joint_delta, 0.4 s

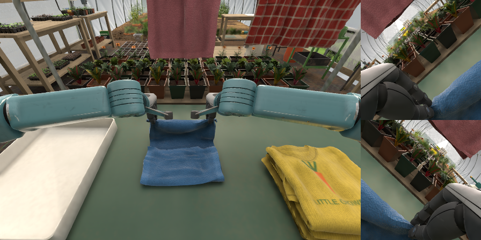R joints 103 32 -90 106 41 -78 79, 622 -104 108, 20 0 -98, 98 0 20, 0, tips 15 38 125, 21 52 126, 4 53 126. L joints 102 31 -89 107 41 -79 80, 620 96 107, 21 -1 -98, -98 0 -21, 0, tips 16 -38 125, 22 -50 126, 3 -46 125. Torso joints 187. Base. Head 0 40. Camera 207 0 449, 77 0 -64, 0 -100 0

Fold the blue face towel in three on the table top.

R500503500513495493506500t504536482i498476488m501488494 L499503501513495493506500t503464482i496523488m503510493
